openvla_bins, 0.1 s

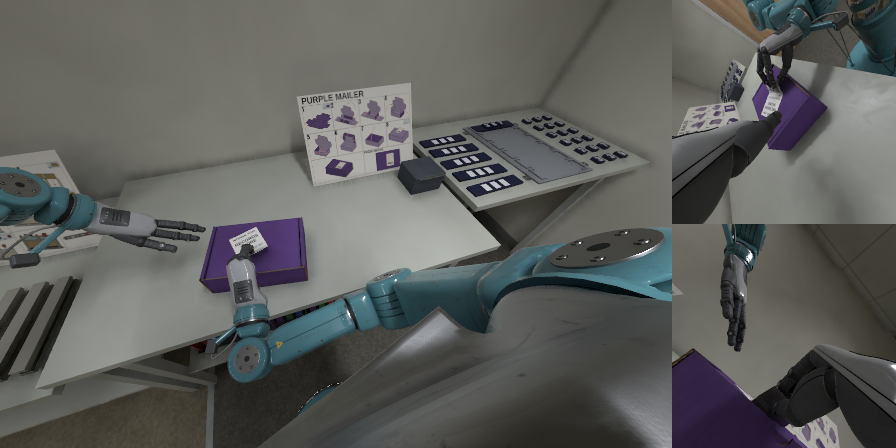R -212 76 532, -20 -36 91, -11 -92 -38, 0, tips 15 36 124, 21 48 125, 4 52 126. L -431 43 530, -24 41 88, -95 11 -31, 28, tips 55 -104 74, 26 -141 101, 4 -153 102. Base. Head -33 50. Camera 558, 0 -64 -77

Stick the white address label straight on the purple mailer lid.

127 128 128 128 135 136 0 128 128 128 128 128 128 128 128 128 128 128 128 128 128 128 75 128 128 128 128 128 128 128 128 128 128 128 128 128 128
